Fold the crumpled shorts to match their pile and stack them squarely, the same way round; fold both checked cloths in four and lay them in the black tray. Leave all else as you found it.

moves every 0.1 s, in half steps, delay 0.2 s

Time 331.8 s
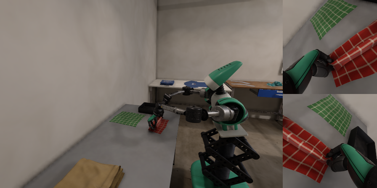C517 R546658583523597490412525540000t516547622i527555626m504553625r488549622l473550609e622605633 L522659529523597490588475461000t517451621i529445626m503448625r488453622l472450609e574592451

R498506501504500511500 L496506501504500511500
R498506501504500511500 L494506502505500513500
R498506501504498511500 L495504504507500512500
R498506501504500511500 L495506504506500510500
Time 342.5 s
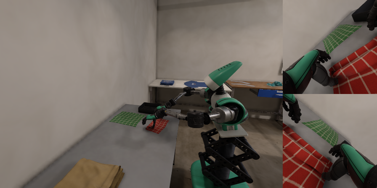C517 R536658586479597508409478534074t515502624i521591625m504591625r487592622l473592608e627608637 L509658538480597511585523453076t515499625i521408626m504408625r487407622l473408608e576598446

R486500503l500505498 L489500511503502501500
R486500503501498502500l500502499 L489500509
L491500506t500501500
hold
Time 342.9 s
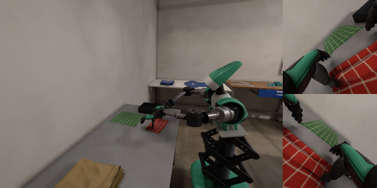C517 R533658587478597508409477534089t515495624i521599625m504599625r487600622l472599605e626607636 L506658541479597512585524453089t515505625i521401626m504401625r487400622l472400605e575598449

hold
Rl500501500
R500500500
hold
R498502501 L500502500
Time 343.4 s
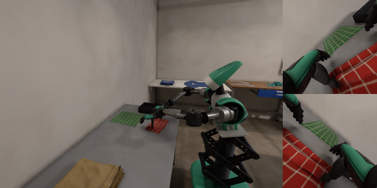C517 R533657587477597508409476533090t515494624i521599625m504599625r487600622l472600605e626607636 L506658541479597512585524453090t515506625i521401626m504400625r487400622l472400605e574598450

R498506501 L500504500
R498508501 L498508501
R498508501 L498508501499500503500
R498508501 L498508501
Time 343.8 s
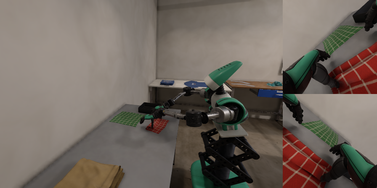C517 R532658587477597508409476533090t515494624i521599625m504599625r487600622l472600605e626607636 L506659541479597512585524453090t515506625i521401626m504400625r487400622l472400605e574598450

R499508503 L498508501
R499508503500502500500 L498508501
R499508503 L498508501
R498508501 L498508501
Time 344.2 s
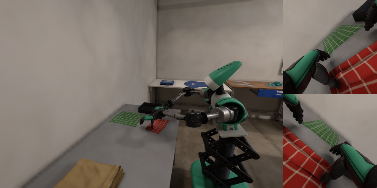C517 R532660588477597508409476533090t515494624i521599625m504599625r487600622l472600605e626608636 L505661541478597511585525453090t515506625i521401626m504400625r487400622l472400605e574599450

R498508501 L498508501
R500500500 L500498500
hold
hold
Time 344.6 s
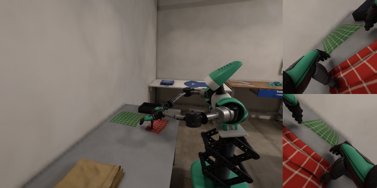C517 R531661588478597508409476534090t515494624i521599625m504599625r487600622l472600605e625609635 L505662542478597511585525453091t515506624i521401626m504400625r487400622l472400605e574600451

hold
hold
Rt501501501
R500500500
L500502500
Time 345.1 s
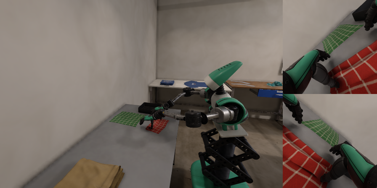C517 R531661588478597508409476534090t515494624i521599625m504599625r487600622l472600605e625609636 L505661541478597511585524453091t515506624i521401626m504400625r487400622l472400605e574600451

hold
L500502500
R502502499t501500499 L500502500
R506502498 L506502498
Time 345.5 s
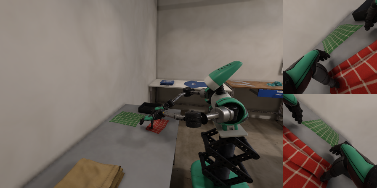C517 R532661588478597508409476534089t515495625i521599625m504599625r487600622l472600605e625609636 L505661542478597511585524453090t515506624i521401626m504400625r487400622l472400605e574600451

R509502496t501499499 L511502496t501499500
R512500493 L512502493
R514500492 L515502494
R514500492t500498499 L515502494t501502499
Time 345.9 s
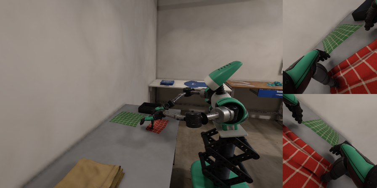C517 R533661587478597508409476534088t515496624i521599625m504599625r487600622l472600605e626609636 L506662541478597511585524453089t515504625i521401626m504400625r487400622l472400605e574600450

R513500495 L515502494
R513500495t500498500 L514502492
R513500495t500498500 L515502494t500503500
R515500494 L515502494
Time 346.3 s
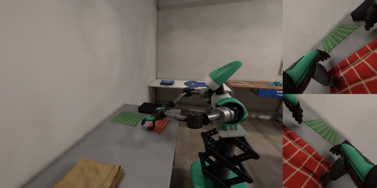C517 R536661586478597508409476534089t516495624i521599625m504599625r487600622l472600605e627609636 L509662540478597511585524453089t515504624i521401626m504400625r487400622l472400605e575600448

R514500492 L515502494
Rt500499500
hold
R500502500t499499500
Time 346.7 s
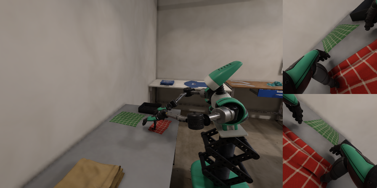C517 R538661585478597508409476534090t515494624i521599625m504599625r487600622l472600605e627609637 L511662539478597511585524452090t515506625i521401626m504400625r487400622l472400605e576601446

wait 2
R500494500 L502496499
R502488499 L502488499502502499500
R502482499 L500482500
R501482497t500504500i500497500m500497500r501498500l500498501 L499482498t500498500i500502500m500503500r500502500l500502501
